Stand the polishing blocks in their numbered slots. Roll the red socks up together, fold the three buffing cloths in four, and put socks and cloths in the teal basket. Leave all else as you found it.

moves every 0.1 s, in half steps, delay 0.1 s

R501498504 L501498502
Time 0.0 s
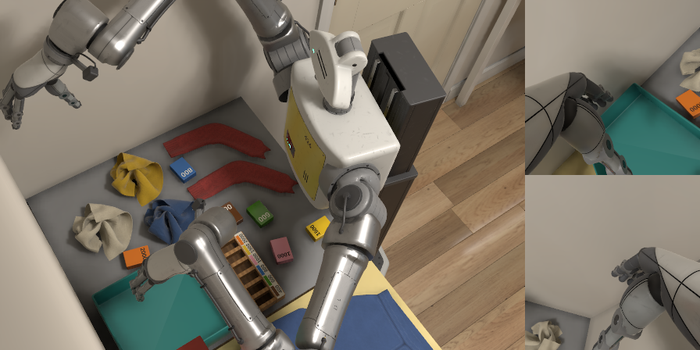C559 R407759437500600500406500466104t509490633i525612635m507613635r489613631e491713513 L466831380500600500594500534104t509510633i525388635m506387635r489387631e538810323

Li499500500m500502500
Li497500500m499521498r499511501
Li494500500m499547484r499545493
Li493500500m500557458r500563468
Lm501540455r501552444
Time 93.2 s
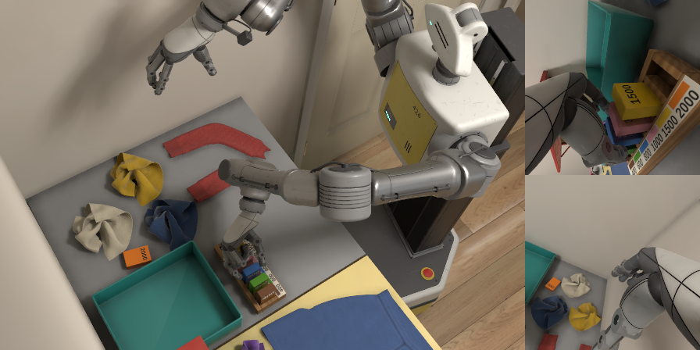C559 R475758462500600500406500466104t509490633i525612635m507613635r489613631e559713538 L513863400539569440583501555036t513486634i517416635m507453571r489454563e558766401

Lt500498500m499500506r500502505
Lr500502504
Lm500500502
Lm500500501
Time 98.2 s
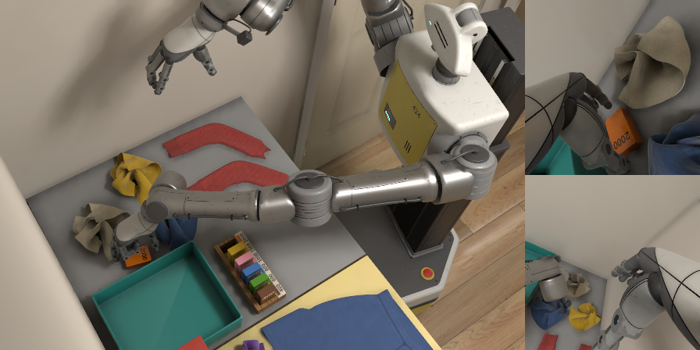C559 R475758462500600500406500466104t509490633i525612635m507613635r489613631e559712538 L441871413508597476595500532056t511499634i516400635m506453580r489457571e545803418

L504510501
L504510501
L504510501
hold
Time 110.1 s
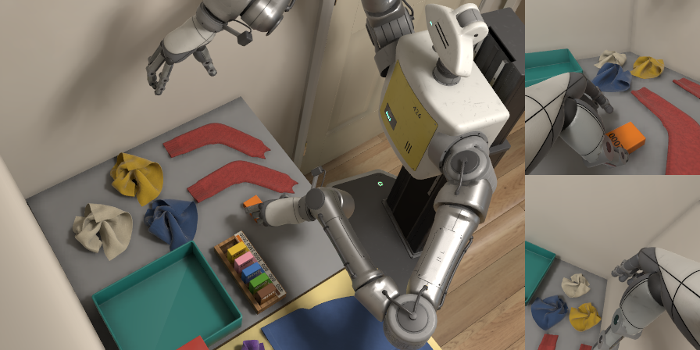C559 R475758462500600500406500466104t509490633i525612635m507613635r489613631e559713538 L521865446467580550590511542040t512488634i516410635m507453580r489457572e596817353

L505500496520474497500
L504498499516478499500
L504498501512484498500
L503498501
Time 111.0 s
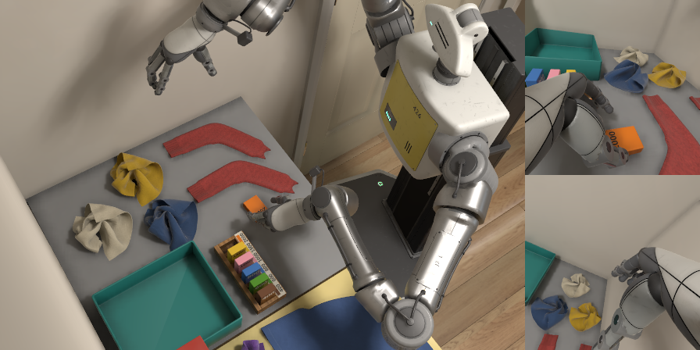C559 R475758462500600500406500466104t509490633i525612635m507613635r489613631e559713537 L522864445458572555579500561040t512488634i516410635m507453580r489457572e597824354

L501510504
L503510503
L503510501
L501510502
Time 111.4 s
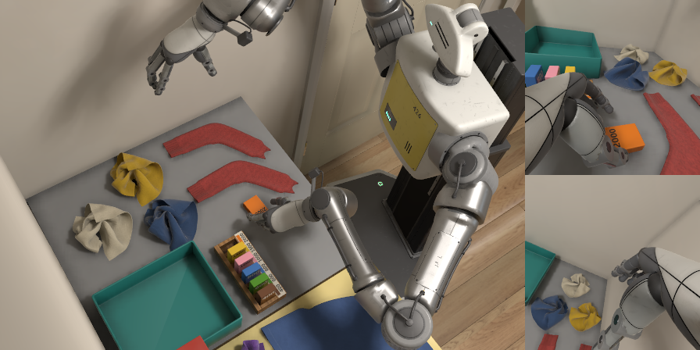C559 R475758462500600500406500466104t509490633i525612635m507613635r489613631e559713537 L522867445458572555579500561040t512488634i516410635m507453580r489457572e598826354

L501510502501500502500
L501510504
L503510501
L501510502
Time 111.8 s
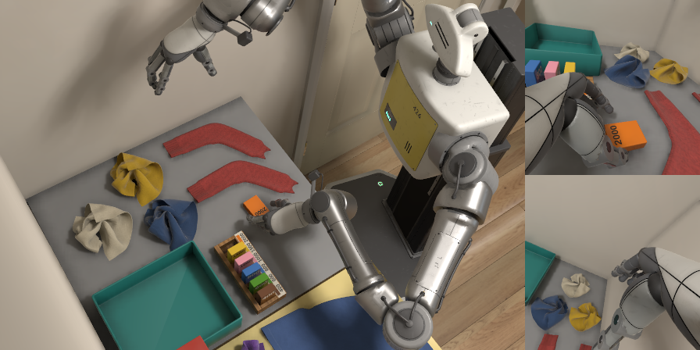C559 R475758462500600500406500466104t509490633i525612635m507613635r489613631e559713537 L522869445457572555579500561040t512488634i516410635m507453580r489457572e599828354

L501510502498502501500
L501510504
L503510501
L503512501
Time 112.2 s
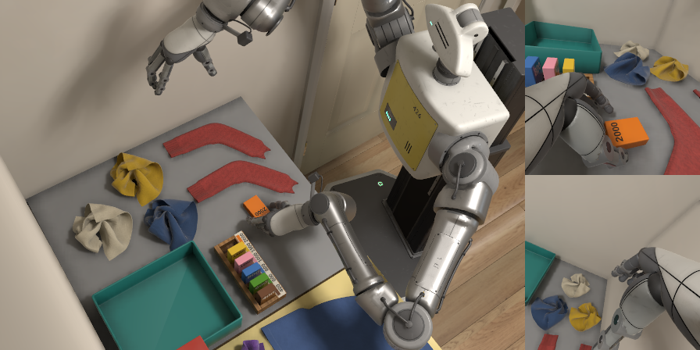C559 R475758462500600500406500466104t509490633i525612635m507613635r489613631e559713537 L522872445458572555580501560040t512488634i516410635m507453580r489457572e599830354

L501512502
L501510504
L501506502
hold
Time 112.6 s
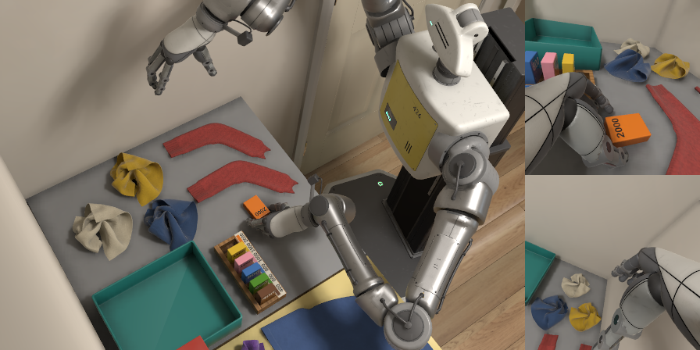C559 R475758462500600500406500466104t509490633i525612635m507613635r489613631e559713537 L522874445458572555580501560040t512488634i516410635m507453580r489457572e599831354

hold
Lt500501500i500501500
Lt500497500i500504500
Lt501494500i500508500
Lt501491500i500510500
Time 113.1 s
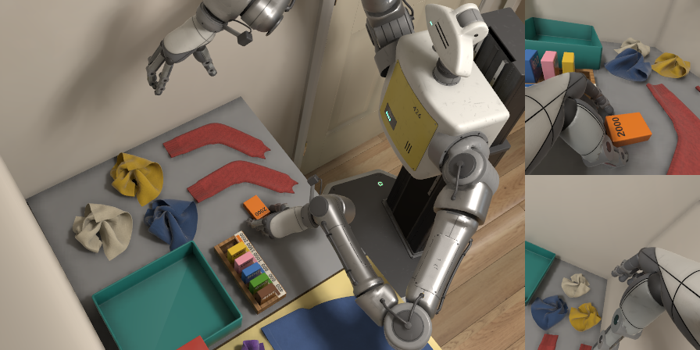C559 R475758462500600500406500466104t509490633i525612635m507613635r489613631e559713537 L522875445458572555580501560038t512487634i516413635m507453580r489457572e600832354

Lt501492500i500510500
Lt501493500i500505500
Lt500501500i500501500
Lt500497499i501507499m500500499r500500499
Lt500491498i502513497m500500496r500500497
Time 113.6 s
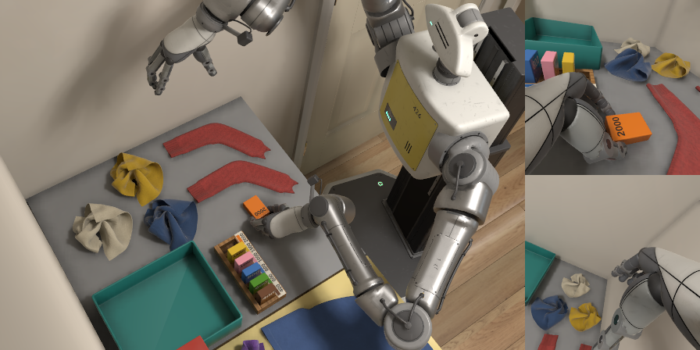C559 R475758462500600500406500466104t509490633i525612635m507613635r489613631e559713537 L522875445458572555580501560027t514480635i516421636m507453580r489457572e600832354

Lt501487497i502515496
Lt500486497i501513497m500500496r500500497
Lt501484497i501515497m500500497r500500497
Lt501484497m500500497r500500497
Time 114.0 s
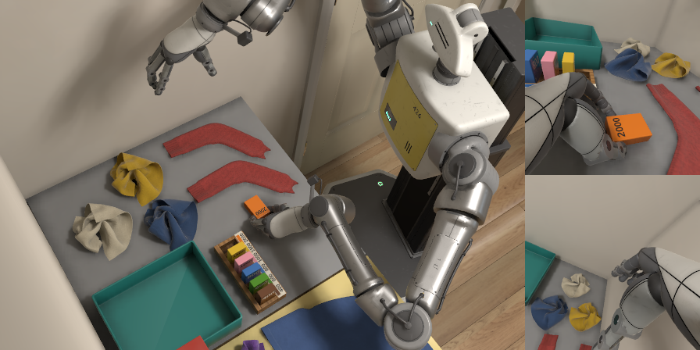C559 R475758462500600500406500466104t509490633i525612635m507613635r489613631e559713537 L522875445458572555580501560024t514479634i517425635m507453576r489457568e600832354

Lt501485498m500500497r500500497
Lt501485498m500500497r500499497
Lt501485498m500500497r500499497
L503482503497500499500t501486497m500500497r500499497
